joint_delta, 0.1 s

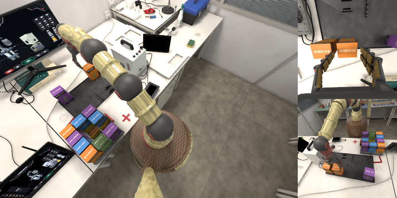R joints 13 57 12 40 0 71 -8, 832 -191 204, 0 0 -100, 10 99 0, 91. Torso joints 234. Base. Camera 15 136 955, 23 -38 -90, -85 -53 1

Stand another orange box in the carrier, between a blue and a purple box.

R500518509498500476500500 B500500500
